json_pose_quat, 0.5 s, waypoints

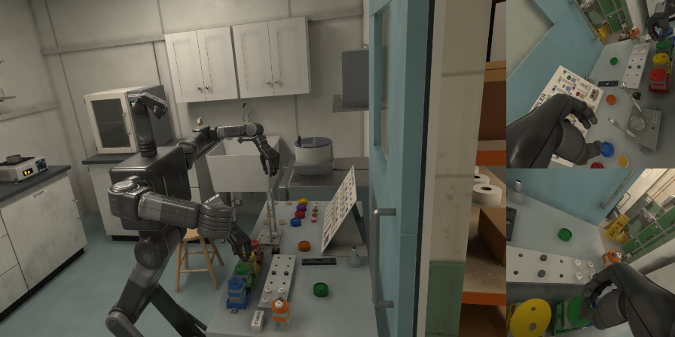R 325 -40 134, 1 1 -100, 85 -53 0, 11, tips 15 33 125, 24 58 126, 6 59 126, -10 42 59, -22 41 53. L 351 415 303, 0 0 -100, -77 64 0, 27, tips 15 -26 125, 24 -67 125, 6 -68 125, -10 -40 66, -21 -39 60. Base. Camera 704 -1139 867, -25 91 -32, 97 23 -10
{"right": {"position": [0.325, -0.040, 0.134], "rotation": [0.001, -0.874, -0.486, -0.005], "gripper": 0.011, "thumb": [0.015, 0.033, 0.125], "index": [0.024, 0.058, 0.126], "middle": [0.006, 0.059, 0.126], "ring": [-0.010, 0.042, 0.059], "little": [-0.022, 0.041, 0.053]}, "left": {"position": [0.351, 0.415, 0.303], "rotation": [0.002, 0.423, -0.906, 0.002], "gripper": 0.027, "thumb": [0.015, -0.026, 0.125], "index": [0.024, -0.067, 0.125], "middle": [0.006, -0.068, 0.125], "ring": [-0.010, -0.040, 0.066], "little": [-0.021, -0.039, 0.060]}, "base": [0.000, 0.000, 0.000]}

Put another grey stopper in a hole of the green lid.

{"right": {"position": [0.304, -0.042, 0.129], "rotation": [0.002, -0.866, -0.501, 0.001], "gripper": 0.000, "thumb": [0.015, 0.040, 0.123], "index": [0.024, 0.055, 0.125], "middle": [0.007, 0.056, 0.125], "ring": [-0.010, 0.042, 0.058], "little": [-0.021, 0.041, 0.054]}}
